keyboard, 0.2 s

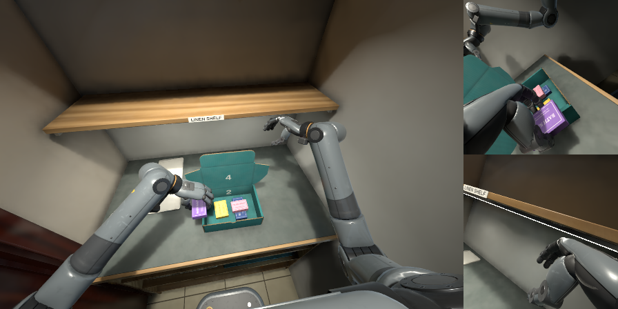R 165 398 521, -49 83 28, -34 -47 81, 52, tips 17 13 123, 27 81 125, 6 81 125, -16 81 121. L -128 566 291, 3 100 0, -99 3 -16, 50, tips 17 -13 124, 27 -79 125, 6 -79 124, -15 -79 121. Base. Camera 1524, 0 70 71, 100 0 0

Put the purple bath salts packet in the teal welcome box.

L> d47 f1 w11 x15
